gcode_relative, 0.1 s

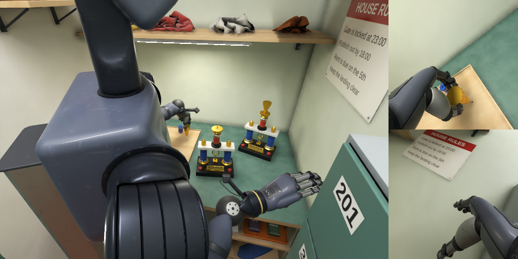R 469 -83 1138, 84 -2 -54, 54 -2 84, 96, tips 15 -12 123, 21 106 124, 4 106 125, -13 107 122, -28 104 102. L 334 677 920, 0 0 -100, -49 -87 0, 37, tips 15 -20 124, 24 -71 126, 6 -72 125, -10 -41 56, -22 -42 51. Base. Camera 78 -360 1602, 24 80 -55, 96 -29 -1

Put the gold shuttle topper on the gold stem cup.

T2 G91 G1 X1.4 Y-3.1 Z15.5 A0.0 B0.0 C-0.7 S22.1
